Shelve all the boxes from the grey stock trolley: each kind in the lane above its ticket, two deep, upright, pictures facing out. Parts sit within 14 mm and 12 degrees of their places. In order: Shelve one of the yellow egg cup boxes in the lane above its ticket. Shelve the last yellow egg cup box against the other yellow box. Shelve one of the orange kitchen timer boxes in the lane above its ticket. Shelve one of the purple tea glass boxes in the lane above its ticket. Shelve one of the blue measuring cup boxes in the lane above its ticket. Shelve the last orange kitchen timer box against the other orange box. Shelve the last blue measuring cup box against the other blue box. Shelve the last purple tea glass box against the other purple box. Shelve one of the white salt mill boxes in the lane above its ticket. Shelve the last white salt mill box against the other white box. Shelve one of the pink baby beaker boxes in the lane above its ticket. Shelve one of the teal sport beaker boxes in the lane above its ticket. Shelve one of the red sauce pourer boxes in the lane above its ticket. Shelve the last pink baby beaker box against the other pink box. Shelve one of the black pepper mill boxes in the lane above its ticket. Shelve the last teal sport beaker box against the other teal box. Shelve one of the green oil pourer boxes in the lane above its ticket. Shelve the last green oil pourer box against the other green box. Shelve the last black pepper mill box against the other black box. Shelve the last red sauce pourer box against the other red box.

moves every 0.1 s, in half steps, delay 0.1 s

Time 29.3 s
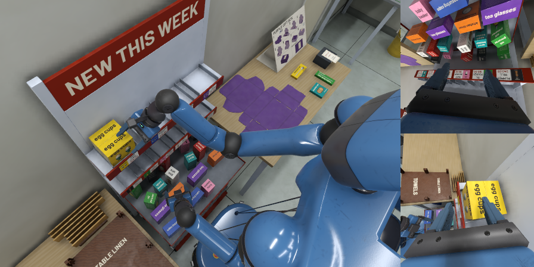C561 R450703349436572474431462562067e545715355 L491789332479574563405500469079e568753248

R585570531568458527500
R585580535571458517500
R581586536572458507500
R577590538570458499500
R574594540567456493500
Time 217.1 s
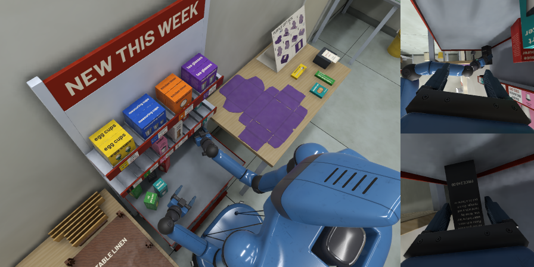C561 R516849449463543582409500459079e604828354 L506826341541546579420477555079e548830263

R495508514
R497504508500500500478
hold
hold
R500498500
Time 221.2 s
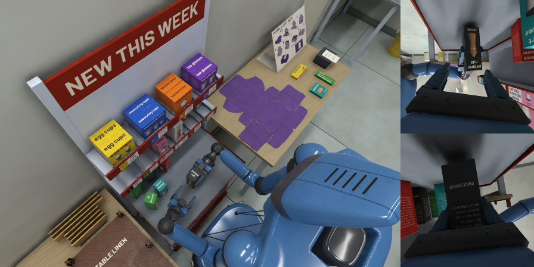C561 R510845362440544433575500434060e608829353 L506826341541546579420477555079e548830263

R500522500 L497534532491510487500
R500520500 L496548544488514481500
R500516500 L496552544488514479500
R502510500500500500513 L496544538488512481500
R502504500 L497530528491508487500
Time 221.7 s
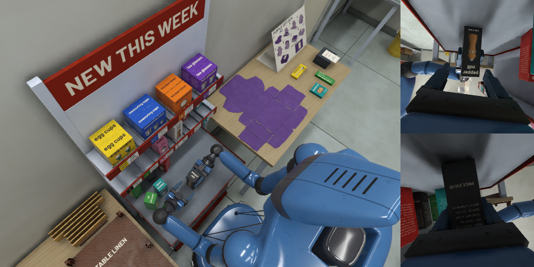C561 R510850362440544433575500434060e608829352 L505837351554545571423493563079e539829268

L498518516
L499510506500500498500
R500500500 L498502502500500500500
hold
hold
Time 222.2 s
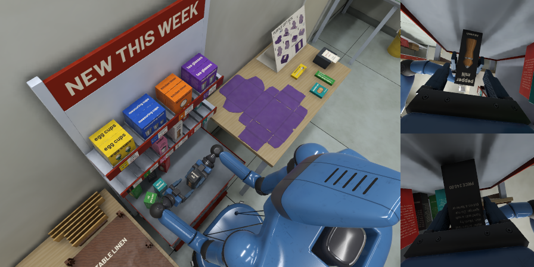C561 R510851362440544433575500434073e608829352 L504842355560544567425500567079e535828272

hold
R502498500
R507494507
R514490516
R522484524
R531478533
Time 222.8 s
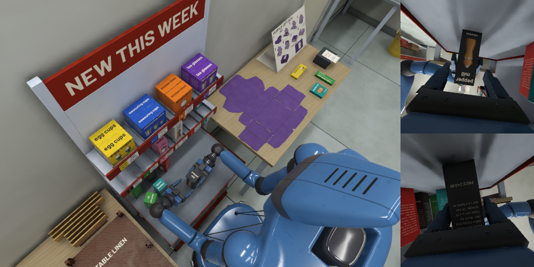C561 R512850364440544433575500434073e609829352 L504842355560544567425500566079e535828272

R540472544
R543468551500502500500
R535476552502514502500
R525488553502528504500
R516500556504542504500
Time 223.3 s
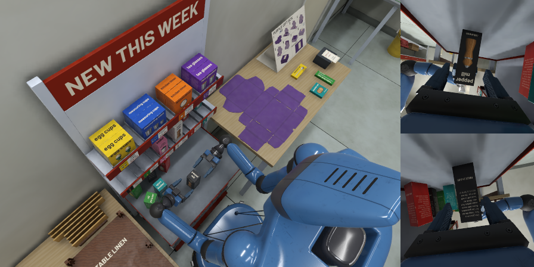C561 R522843376437544436571501430073e611829354 L504842355560544567425500566079e535828272

R512506558506552505500
R512506556506550505500
R513504550504542504500
R512502537502528504500
R509500527502516502500
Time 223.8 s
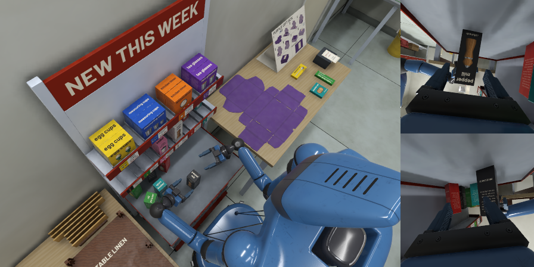C561 R526844391415542470536506407073e620830343 L504842355560544567425500566079e535828272

R505500515
hold
hold
hold
L509506509
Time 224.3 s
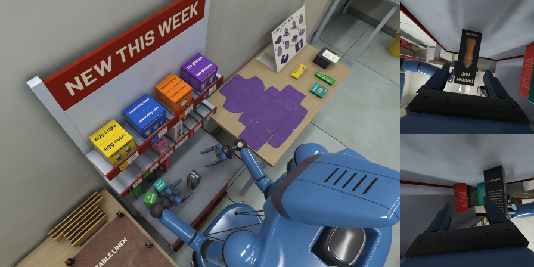C561 R527844395412542476529507405073e621830342 L504842355560544567425500566079e535828272

L520514520
L533522534
L540526542
L538526542
L529522533
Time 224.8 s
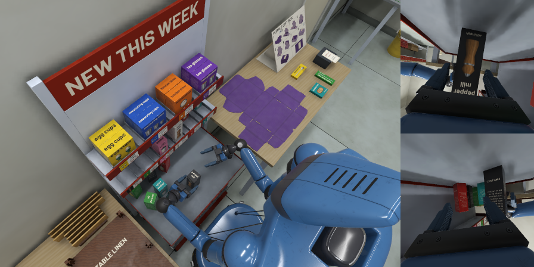C561 R527844395412542476529507405073e621830342 L512847363560544567425500567079e537829272

L522516524
L518512520
L513510513
L507506509500498500479
hold
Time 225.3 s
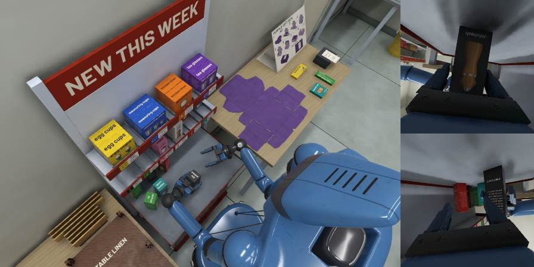C561 R527844395412542476529507405073e621830342 L517851369560544567425500566079e538829273

L502500500
hold
hold
hold
hold
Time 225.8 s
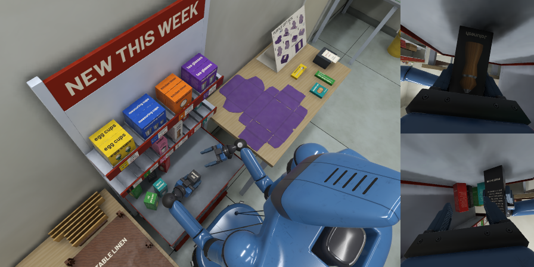C561 R527844395412542476529507405073e621830342 L517851369559544568425500566060e538829273

hold
L500498500500500500497
hold
L500496500
L500484500
L498466500
L484444494500488500500
L469426487500476500500
L448418477500462500500
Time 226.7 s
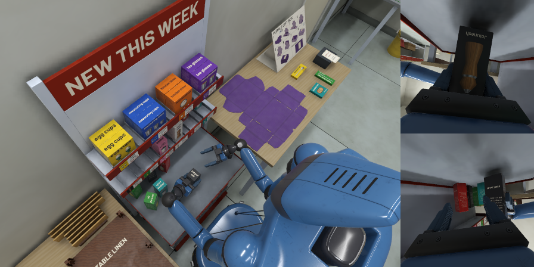C561 R527844395412542476529507405073e621830342 L516844369557544570422500563060e539829272

L429414471500450500500
L419414466502446500500
R498500500 L414416461502444500500
R485498492 L410418461500442500500
R466498480500496500500 L410418459500440500500
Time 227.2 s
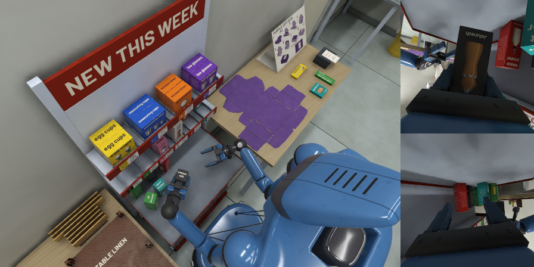C561 R527844395412542476529507405073e621830342 L496821360520544588403500522060e543830267

R439496464498486498500 L410418457502438500500
R417494449496478498496 L410418457502438500500
R406496440496470496500 L410416457500438500500
R402496436496464496500 L412414455500438500500
R400494435496462496500 L414414453500442500500
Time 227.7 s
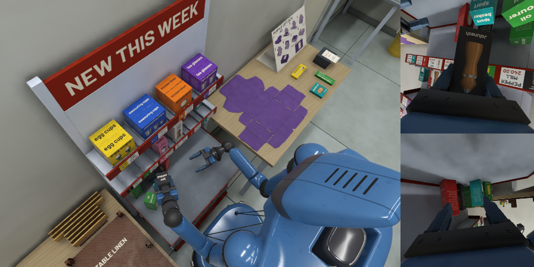C561 R509843384418543462544505410069e613829350 L472798348468544584406500465060e538829269

R400494435496464496500 L418414453500446500500
R408494440498468498500 L426418458500456500500
R419494447498476498500 L435428463500466500500
R441494464498486498500 L454448473500480502500
R464496480 L475468485
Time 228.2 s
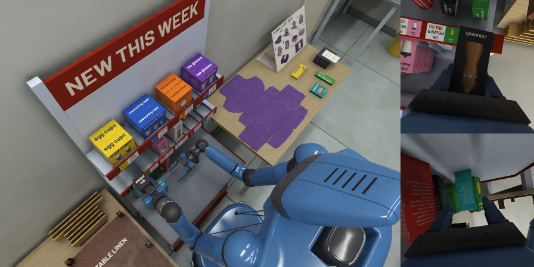C561 R483842367435544438570500428069e589822362 L451776336435544562431500427060e518822282

R485498490500498500500 L491484493
hold
R502498500
hold
L500498500
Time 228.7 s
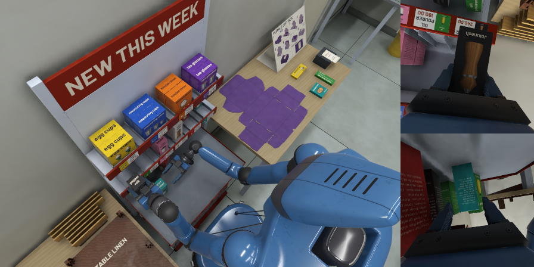C561 R478841364437544435572500430069e584820363 L447772334433544560434500425060e513820283

hold
R496502496 L495498506
R487508487 L484498516
R474518475 L467498529
R464526462 L451500543
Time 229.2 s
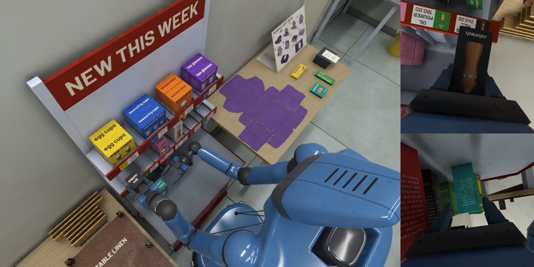C561 R476843362437544436572500430069e584820363 L445772337433544560433500425060e512819284

R462528458 L442500552
R467522464 L440500552
R475518473 L443500550
R480514480 L447504549
R484508484 L453506543
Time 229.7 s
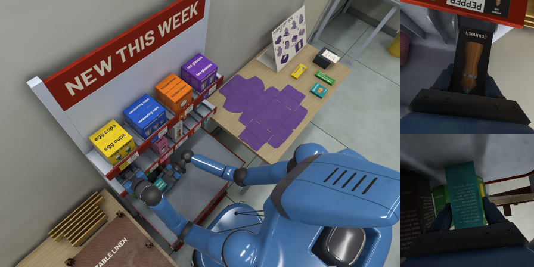C561 R467850353437544435572500430069e578817361 L428772351433544560433500425060e505814291

R489506489 L460508536
R495504493500500500488 L469510529
L476510522
L484512514
L493514507
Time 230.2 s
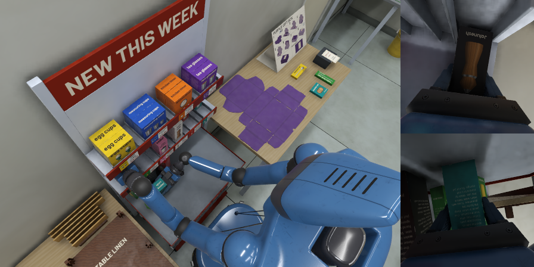C561 R465851350437544435572500430060e576816360 L419775359433544560433500425060e502810294

L500514502
L502510498
R500492500 L500506498500500500514
R500480500 L500502498
R506468505
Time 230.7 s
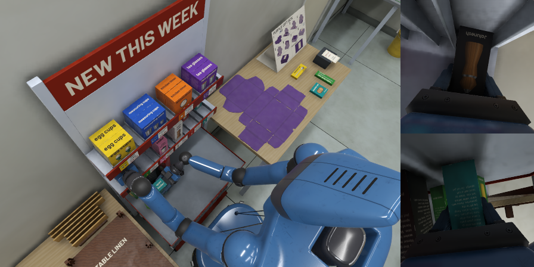C561 R465850351437544435572500430060e576816360 L418779360433544560433500425060e503811294

R517466514
R535474532500498500500
R553490550
R568502563500496502500
R577508572
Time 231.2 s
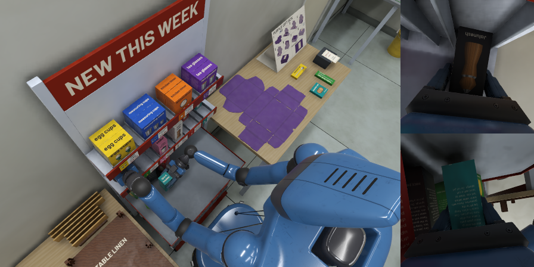C561 R474844359438544435572500431060e581819362 L418779360433544560433500425074e503811294

R575504570500496500500 L506496497
R568500563 L513490489
R551498549500496500500 L522484480
R535498532 L531480471
R518498518 L540474464
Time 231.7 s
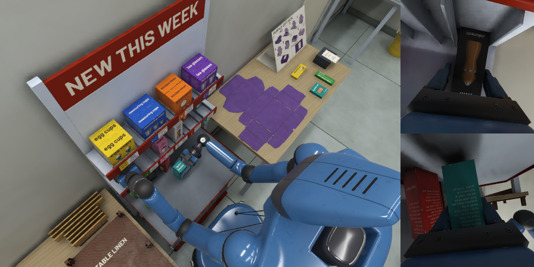C561 R491845376440544433575500433060e590821366 L422776357433544560433500425074e504812293

L546470459
R500498500 L547482457500498500500
L541510456502494500500
L539538452506484501505
L544560444512472501500
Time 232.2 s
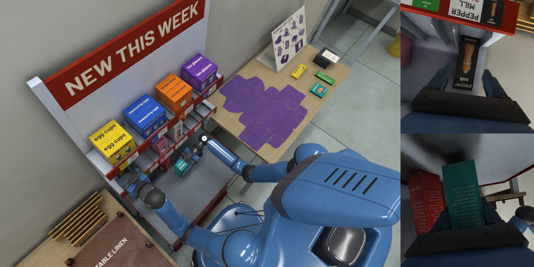C561 R493845377440544433575500434060e590821367 L434774345430543558436501423074e508816289

L548572441516460504500
L551578439517454506500
L551580439517452506500
L550584441518450504500
L546580446517454506500
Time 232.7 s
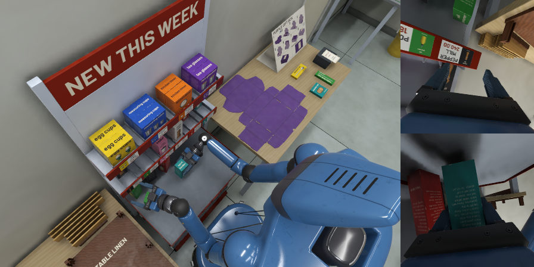C561 R493845377440544433575500434060e590821367 L448795328411533531472513405079e540829271

L539574456514462505500
L530560467510474503500
L520540478506486501500
L511522487
L504508496
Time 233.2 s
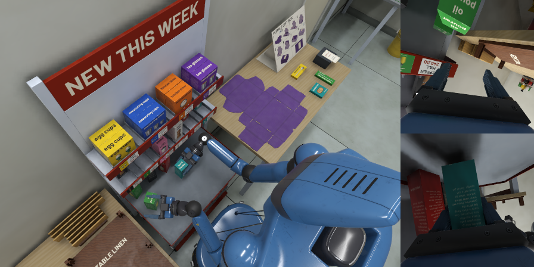C561 R493845377440544433575500434060e590821367 L456812319404528510496522402079e554829255

L500502500
hold
hold
R502508500 L506510503
R502518500 L516524506496502500500
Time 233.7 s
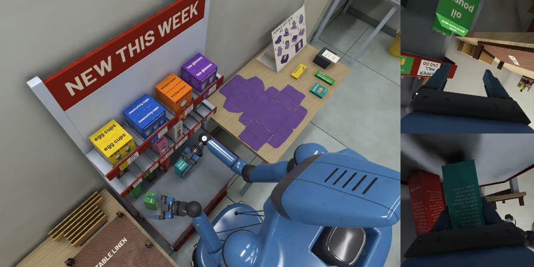C561 R493845377440544433575500434060e590821367 L457812319405528510496522402079e555829254

R500522500 L531544513490508495500
R500520500 L542560522485514490500
R500514500 L549572529479518488500
R500510500500500500513 L551576535475522485500
L539574534477518488500
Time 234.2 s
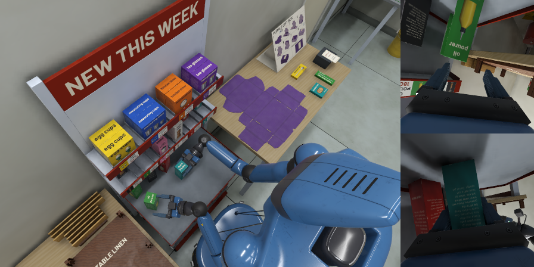C561 R493851377440544433575500434060e590821367 L467828325408537516486509401079e557828248

L523566531485512490500
L512548521
L505528513498502498500
L501512506
hold
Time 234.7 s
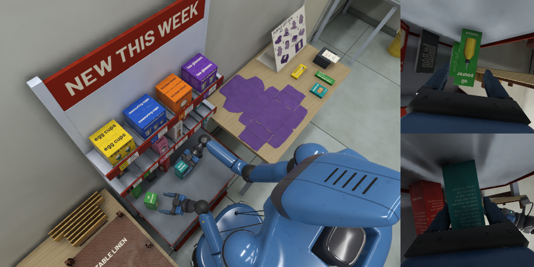C561 R493851378440544433575500434073e590821367 L472842331412544519478500402079e555828247

hold
R502500500
R507496509
R516488518
R527478529
R534474538
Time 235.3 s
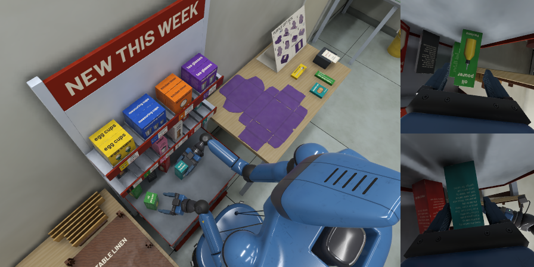C561 R496849380440544433575500434073e591821368 L472842331412544520478500402079e555828247

R540470544
R540468542500504500500
R530476521500516500500
R519484496500532500500
R512486479500546500500
